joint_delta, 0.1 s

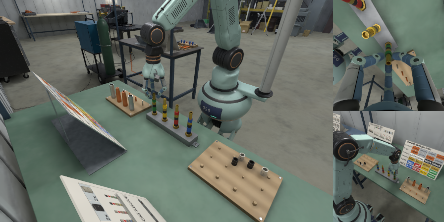R joints 14 10 112 3 49 46, 403 -103 136, 1 0 -100, 47 -88 0, 22, tips 0 -19 146, 17 9 146, -16 10 147. Torso joints 251. Base. Camera 833 404 496, -59 -58 -56, -71 70 2

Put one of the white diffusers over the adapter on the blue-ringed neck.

R499478485498536504501t500500500i500499500m499501500 B500500500
